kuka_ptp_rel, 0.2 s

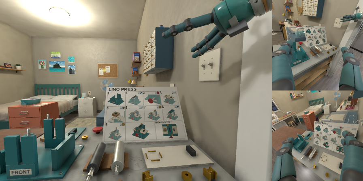R joints 20 74 26 138 -117 64 -44, 461 -306 407, 92 27 -29, 23 -96 -16, 126, tips 0 -75 146, 12 74 147, -12 74 147. L joints 16 32 25 125 -82 69 -120, 427 218 289, 53 -84 -7, -84 -54 10, 126, tips 0 75 145, 12 -74 147, -12 -74 147. Torso joints 474. Base. Head -23 4. Camera 191 -38 293, 92 -39 -7, -39 -92 0

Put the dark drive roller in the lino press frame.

R: PTP_REL {A1 -0.44, A2 -0.26, A3 0.43, A4 -0.19, A5 0.21, A6 -0.14, A7 -0.51}
L: PTP_REL {A1 0.07, A2 -0.02, A3 -0.22, A4 0.21, A5 -0.28, A6 -0.13, A7 0.23}
SET_base({forward 9.9, left 21.3, turn_left -2.52})
